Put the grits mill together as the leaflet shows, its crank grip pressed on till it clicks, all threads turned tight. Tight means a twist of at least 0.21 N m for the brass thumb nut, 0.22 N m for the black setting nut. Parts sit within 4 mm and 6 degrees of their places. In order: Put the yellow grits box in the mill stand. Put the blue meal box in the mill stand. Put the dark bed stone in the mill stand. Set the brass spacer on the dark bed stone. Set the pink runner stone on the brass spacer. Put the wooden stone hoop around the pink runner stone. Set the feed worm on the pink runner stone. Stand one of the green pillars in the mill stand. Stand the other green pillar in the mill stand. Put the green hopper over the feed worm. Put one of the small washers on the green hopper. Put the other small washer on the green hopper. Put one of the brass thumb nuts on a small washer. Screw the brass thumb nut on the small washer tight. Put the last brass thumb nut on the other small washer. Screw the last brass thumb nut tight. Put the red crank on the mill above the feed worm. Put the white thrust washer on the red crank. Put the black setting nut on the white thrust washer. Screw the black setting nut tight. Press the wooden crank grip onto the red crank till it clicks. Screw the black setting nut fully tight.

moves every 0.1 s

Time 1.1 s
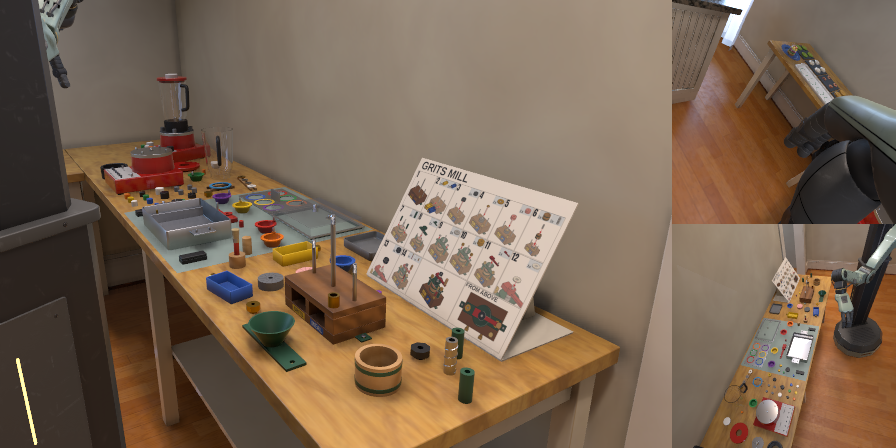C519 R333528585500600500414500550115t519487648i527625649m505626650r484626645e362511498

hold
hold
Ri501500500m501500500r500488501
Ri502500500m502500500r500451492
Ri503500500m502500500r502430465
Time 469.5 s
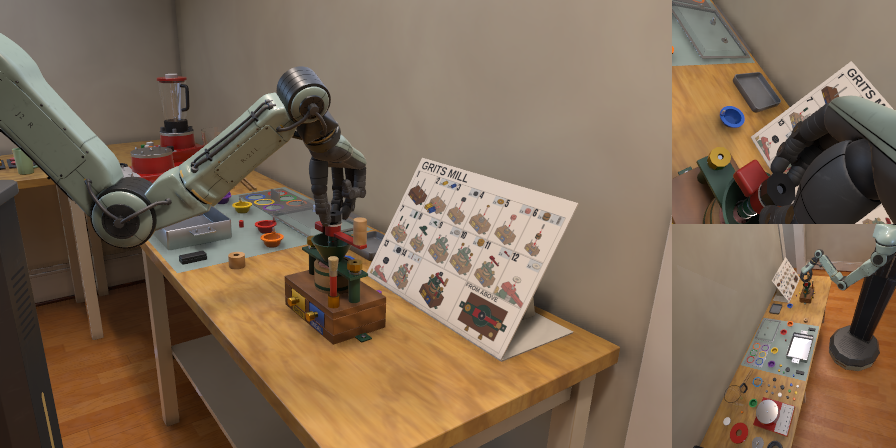C519 R499583508500600500550500587031t520529649i530580649m508578650r487548580e416572473

Ri500497500m500496500
Ri500497500m500501500
R499500499500502500500i500497500m500501500
R499500499500507500500t500501500i500501500m500499500
R499500500500513500500t501510498i500497499m500494498r500500498
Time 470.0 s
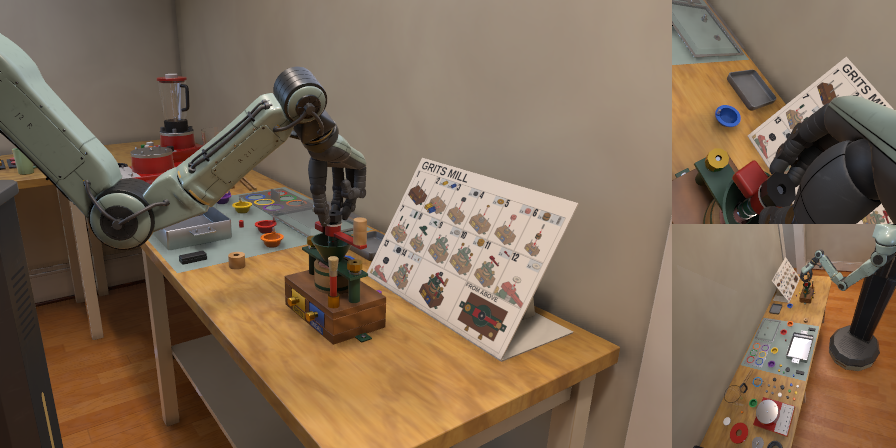C519 R499583507500600500556500583031t520529648i531579650m508579650r487548579e415572473

R500500500500515500500t501518496i499493498m500490497r500500496
R500500499500515500500t502520495i499491498m500489496
R500499499500516500500r500500496
R500499500500516500500t502519495m499489496r500500497
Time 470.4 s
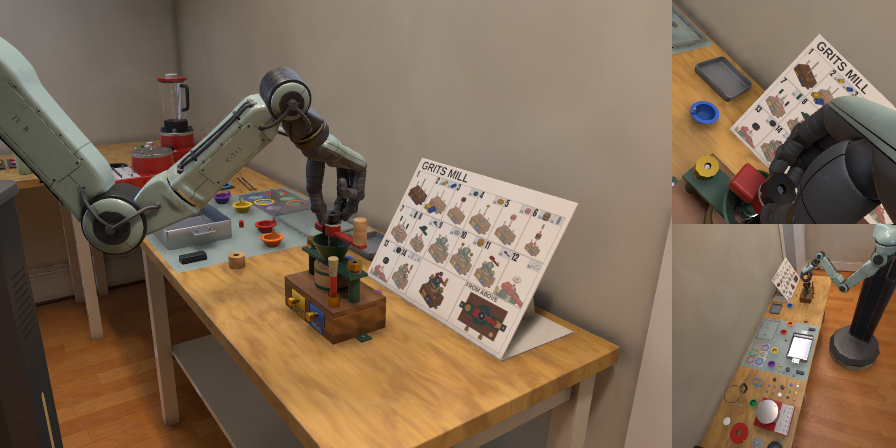C519 R499583508500600500574500567027t520532648i531577649m509578650r487548574e411575475

R500499500500515500500t501516496i499493498m499490497r500500497
R500499500500515500500r500501497
R500500500500516499500r500501497
R500500500499516499500r500501497
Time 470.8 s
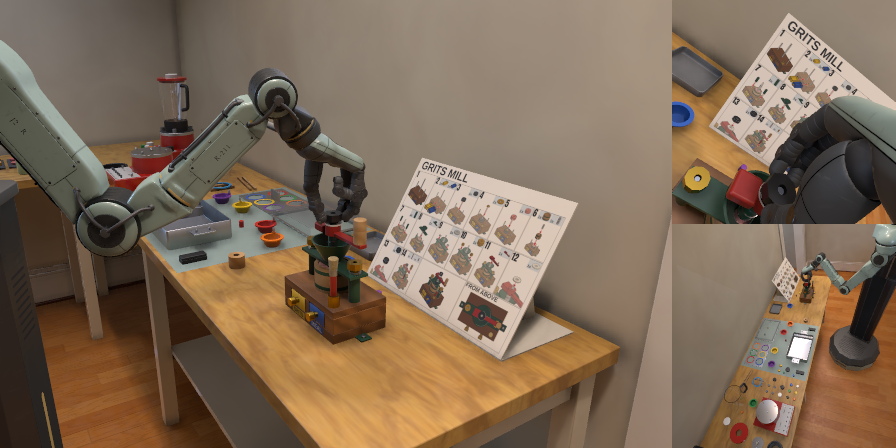C519 R499583508500600501588499547027t519532648i531577649m508578650r487549571e407577477

R500499499499515500500
R500500499500515500500t502516496r500501498
R500500499500515500500
R500499499500515500500t503519495i499493498m499489496r500502499
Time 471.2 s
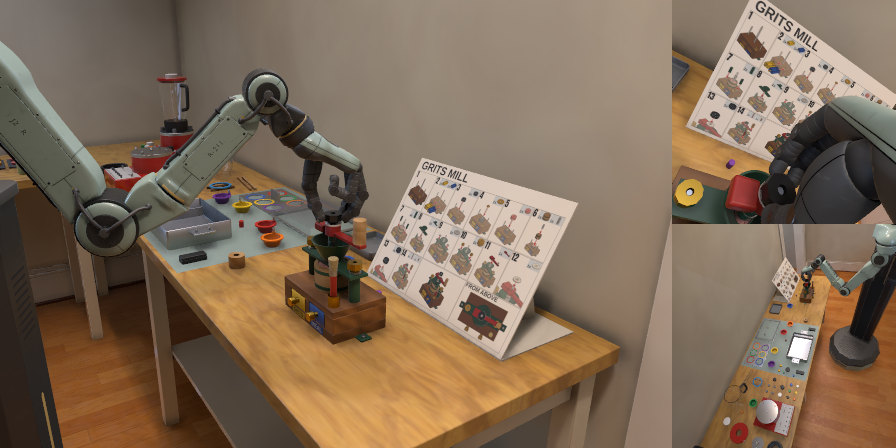C519 R499583508500600500596500527027t519532648i531577649m508578650r487550568e405578479

R500500499500516500500t503522494i498492498m499488495
R500500499500515500500t504524493i498490497m499486494r500501499
R500499499499510500500
hold
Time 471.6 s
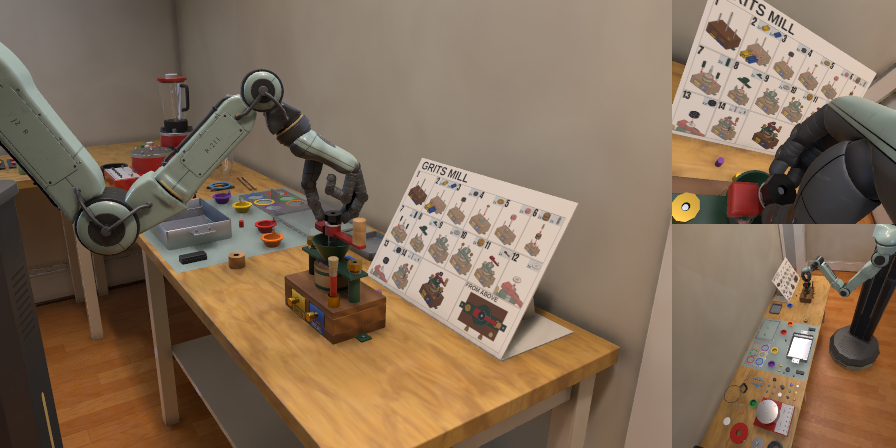C519 R499583508500600500600500509026t518532648i531576649m508577650r487552567e404578482

R500500499500501500500t505524493
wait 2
Rt503512498i499496499m500493498
Rt499500500i500499500m500499500
R500499499500499500500t500499500i500501500m500501500
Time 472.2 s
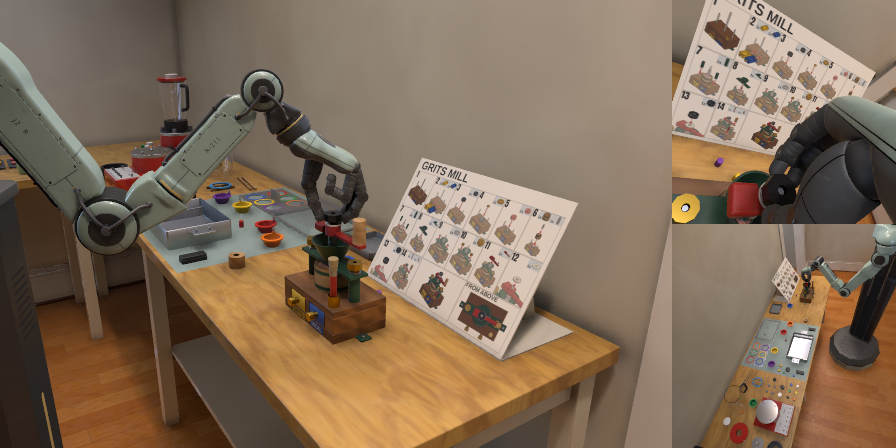C519 R499583508500600500600499509028t518531649i531577649m508578650r487552567e404578482

hold
R500500499500499501500t501500500i500501500m500501500
R500500499500497500500i500501500m500501500
R500500500500490500500t500496500i500505500m500505500r500500501
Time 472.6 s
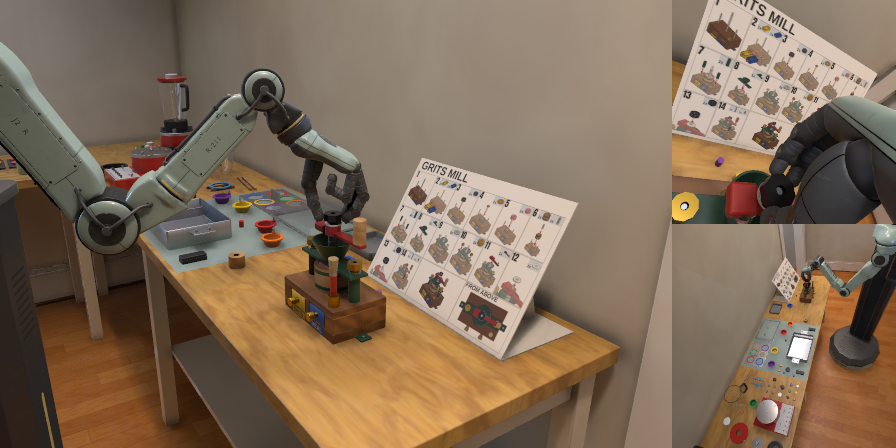C519 R499583507500600500599500511031t519529649i531579650m508580650r487552567e404578481

R499500500500483500500t500495500i500507500m500506500r500498506
R500500500500480500500r500497508
R500500500500479500500t501500500r500497508
R500500500500479500500r500499506
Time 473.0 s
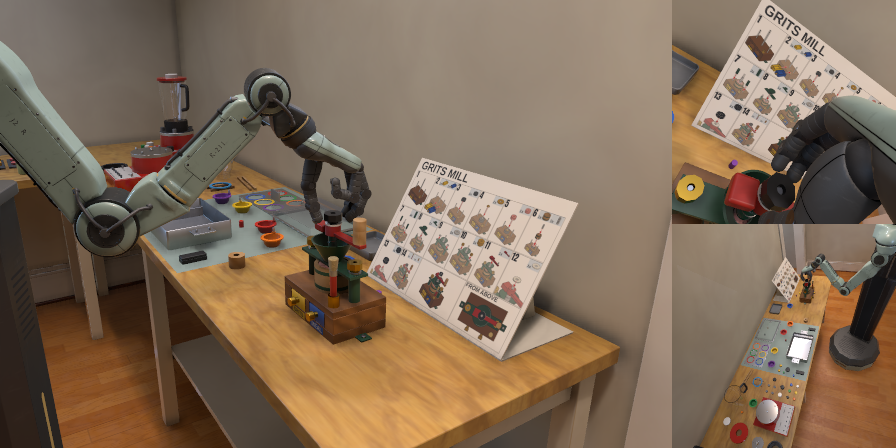C519 R499583507500600500592500539042t519525649i531585650m508585650r487549575e406578478

R500500500501479500500r500500504
R500499499501480500500
R500499499500480500500
R500500500500480501500r500500501
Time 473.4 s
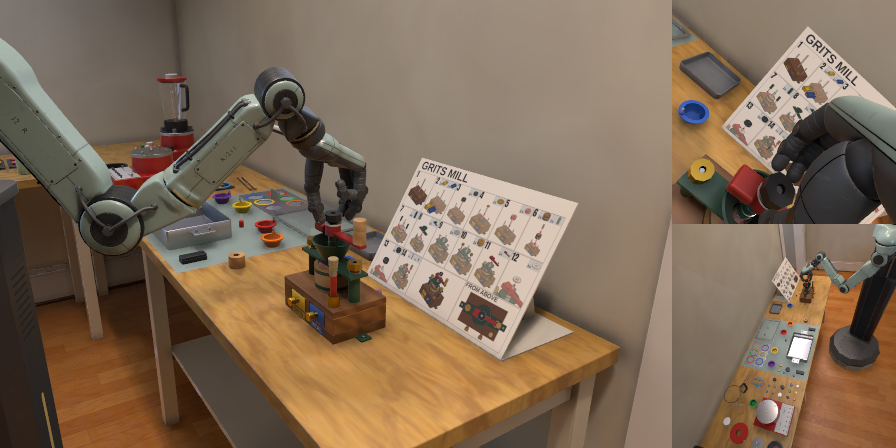C519 R499583507500600500575500566040t519526649i531585650m508585650r487549579e410576475

R500500500500480501500
R499500500500480500500
R500499500501481500500t500502500i500499500m500497499
R500500500501488500500t500505500i500496500m500494499
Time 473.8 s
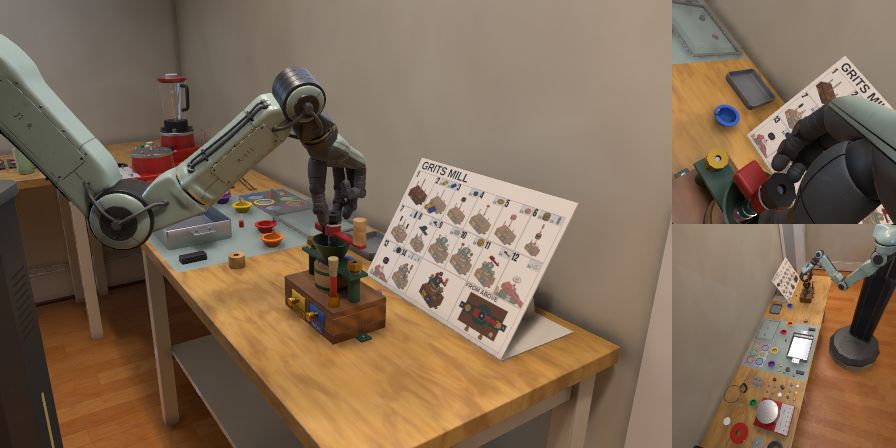C519 R499583507500600500552500585040t519527649i531585650m508585650r487548580e416572473

Rt500505500
Rt500504500i500496500m500495500
Rt500499500i500496500m500496500
R500500500500501500500i500496500m500496500
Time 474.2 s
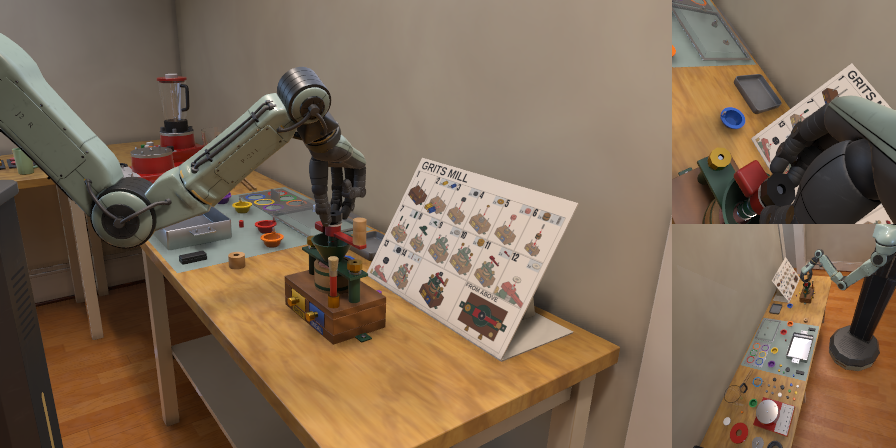C519 R499583507500600501549499587031t519530649i531580650m508579650r487548580e416572473

Ri500496500m500501500
R499500500500501501500t500501500i500501500m500499500
Rt501511498i499497499m500495498r500500499
Rt502518496i499493498m500491497r500500496
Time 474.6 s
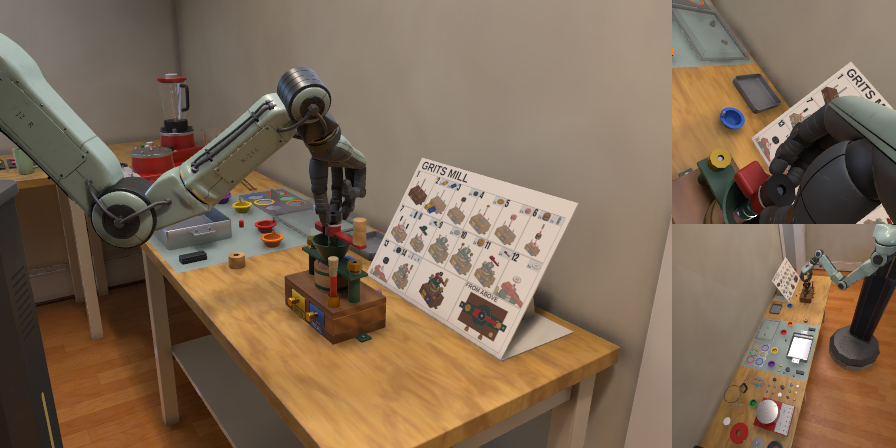C519 R499583508500600501550500586029t519530649i531579650m508578650r487549580e416572473

R500500500499502500500t501515496m500492497
R500500500500506499500t501517496i499493498m499491497r500500496
R500500500500511499500r500500497
R500499500500514500500t502518495i499493498m499490496r500500497
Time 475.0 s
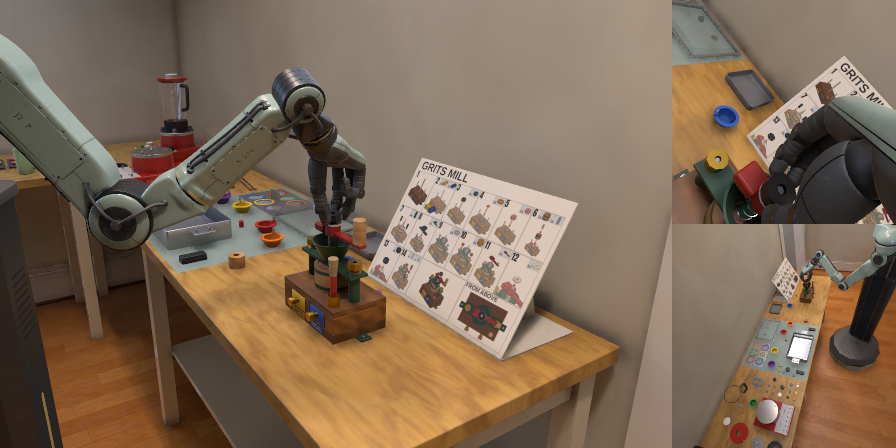C519 R499583508500600500558500582027t518532648i531577649m508578650r487549574e414573473

R500500500500514500500t504520495i498492498m500489496r500500497
R501500499500514500500t505523494i498491498m500487495r500501497
R501499499500514500500t507524493r500501497
R501500499500514500500r500501497
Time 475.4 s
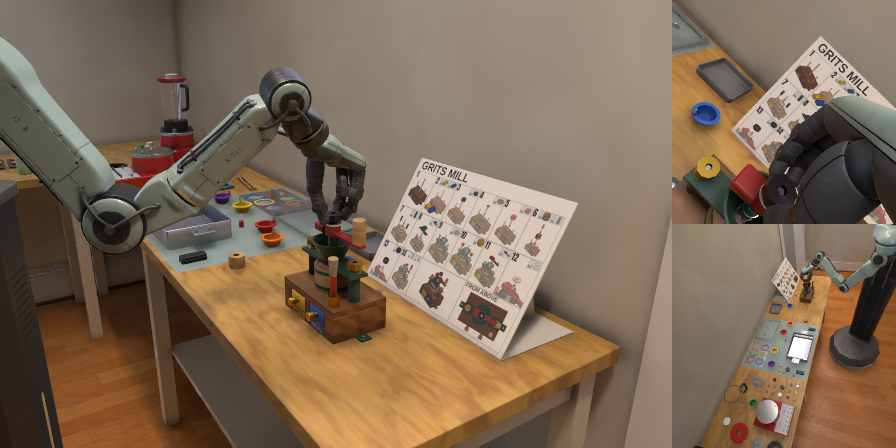C519 R499583508500600501573500568026t516532648i531576649m509578650r487549571e411575475

R501500499499514500500
R501500499499515500500r500501498
R500500499500515500500
R500500499500514500500
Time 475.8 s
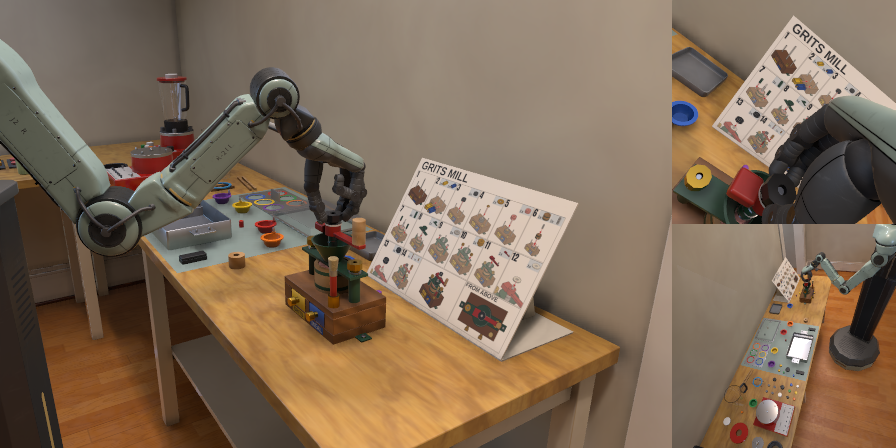C519 R499583508500600501586500551026t518532648i531576650m509578650r487551568e408577477

R500500499499514500500
R500500499499514500500
R500500499500514500500
R500500499500514500500
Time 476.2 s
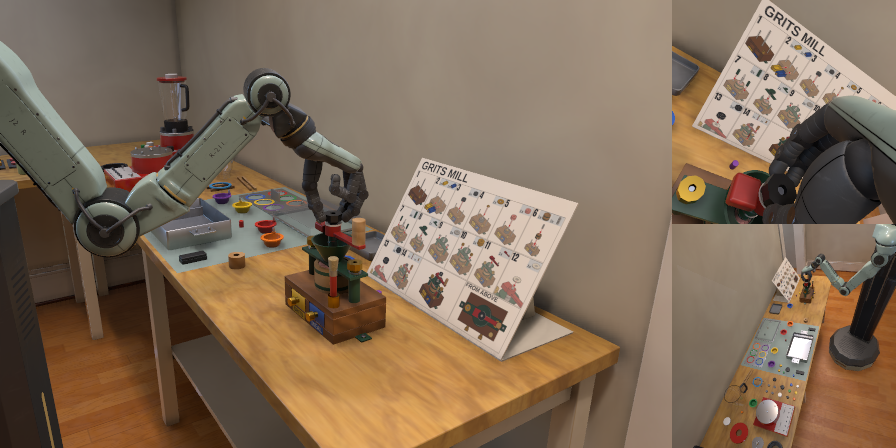C519 R499583508500600501595500532026t517532648i531576650m509578650r487551568e405578479

R500500499499514500500
R501500499499515500500t508524493i498491497m498486494r500501500
R500500499500514500500
R500500498500509500500
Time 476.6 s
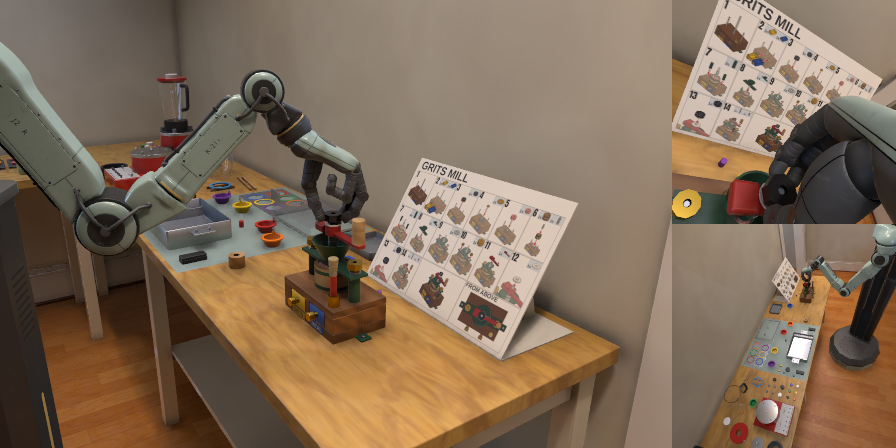C519 R499583508500600501599499512026t516532648i531576649m508578650r487551568e404578481

hold
hold
R500500499500500500500t510524493
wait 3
Rt508520495i499493498m500488496
R500499498t503509498i500497499m500495498
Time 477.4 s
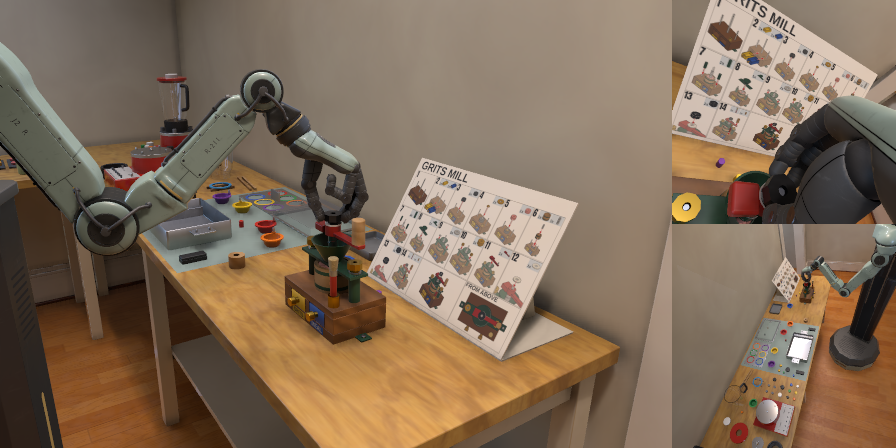C519 R499583508501600500599499511026t518532648i531576649m508578650r487552568e404578482

Rt499500500i500501500m499500500
R500500498t499499500m499500500
R500500499500500501500i499501500m500501500
R500500499500497501500t500500499
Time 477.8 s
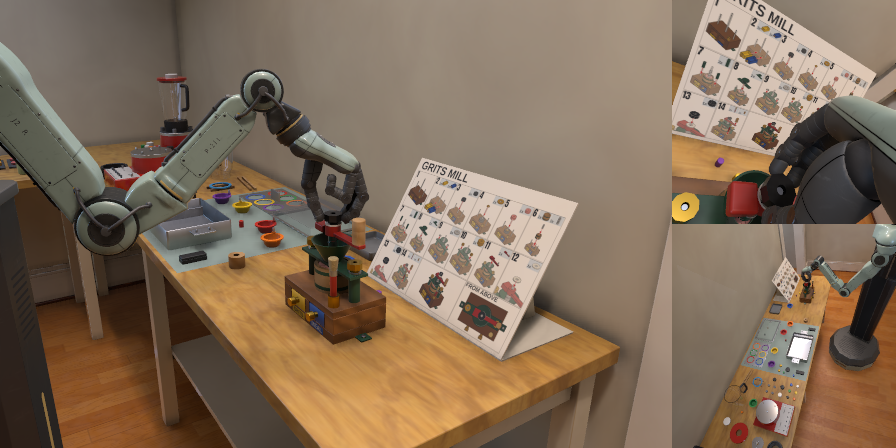C519 R499583508500600501599500510030t517530649i531578650m507579650r487552568e404578482

R500500499500490500500t500498500i500502500m500502500
R500500499500483500500t500495500i500506500m500506500r500499502
R500500500500480500500t501495500i500508500r500498506
R500500500500479500500t502498500i500505500m501504500r500497508
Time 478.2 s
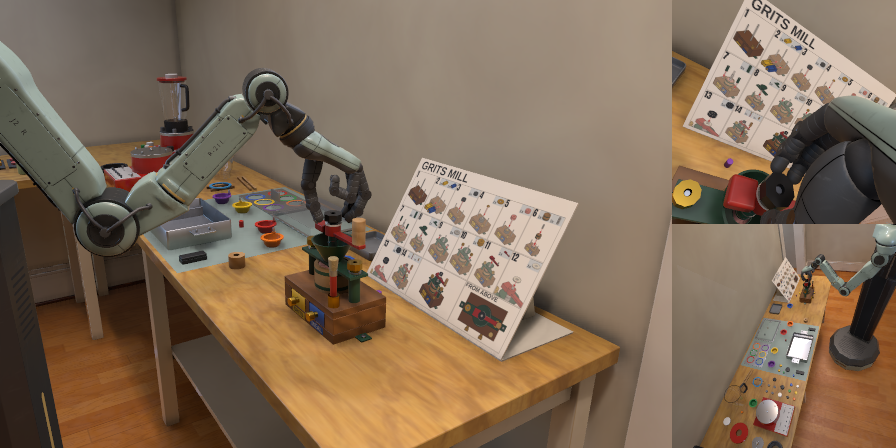C519 R499583507500600500595500531039t518526648i531584650m507585650r487550570e405578479

R500500500500479500500r500498508
R500500500500479500500t501501500
R500500500500479500500r500500503
R499500500501480500500t500501500r500500502
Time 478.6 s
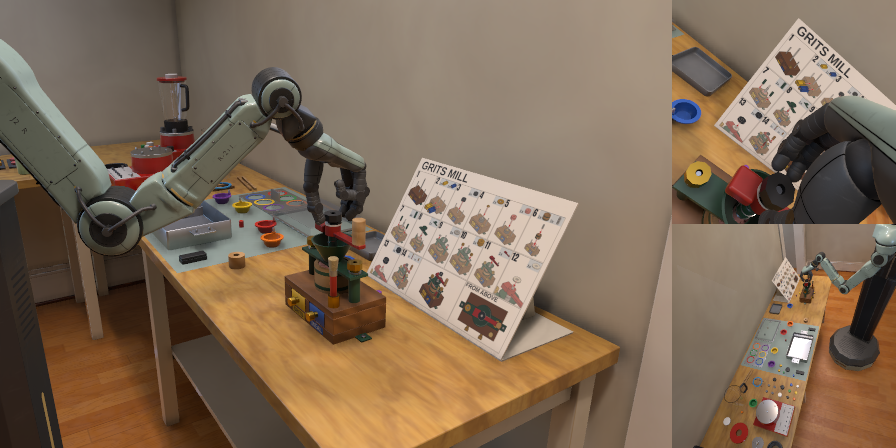C519 R499583507500600499580500560041t519526648i531586650m508586650r487548578e409576476

R499500500501480501500
R500499500500480500500
R500499500500480500500
R500500500500481500500i500499500m500498499
